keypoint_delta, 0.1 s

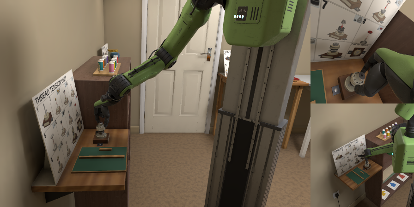R -218 426 913, -2 100 2, -76 -3 65, 19, tips 15 24 124, 15 72 126, 6 43 74, -10 40 66. Base. Camera 516, 1 34 94, 100 -4 0

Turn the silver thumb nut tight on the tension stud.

R512501502497499503504500496t500500500i500499500m500500500r500500500 B500500500
